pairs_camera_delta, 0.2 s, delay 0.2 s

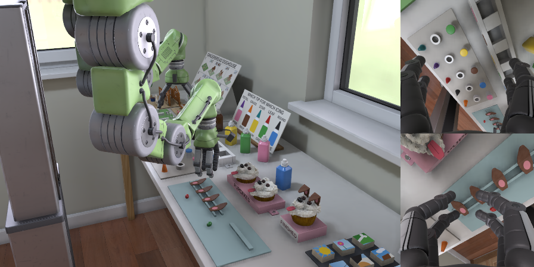R 22 117 1235, 3 93 37, -29 36 -89, 30, tips 18 -25 146, 18 21 146, -18 21 146, -18 -21 146. L -89 -117 1563, 2 93 37, 99 4 -15, 126, tips 18 74 147, 18 -74 147, -18 -74 147, -18 74 147. Base. Camera 639, -2 -93 -37

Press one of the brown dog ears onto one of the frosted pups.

R: position x=-17 y=-1 z=+28 rotation rx=-0.6 ry=-29.3 rz=-11.6 grip=-1 thumb thumb_x=+0 thumb_y=+2 thumb_z=+0 index index_x=+0 index_y=+2 index_z=+1 middle middle_x=+0 middle_y=+2 middle_z=+1 ring ring_x=+0 ring_y=-2 ring_z=+1 | L: position x=+0 y=+0 z=+0 | base forward=+0 left=+0 turn_left=+0.0
